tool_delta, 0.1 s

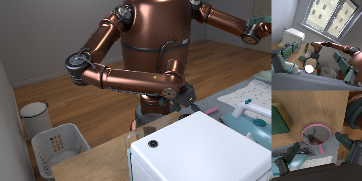R 210 536 743, 35 91 22, -53 0 85, 138. L 446 179 751, -91 7 -40, -41 -22 89, 138. Camera 561, -3 46 89, 100 6 0

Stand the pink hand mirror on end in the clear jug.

R502501507 L500500500
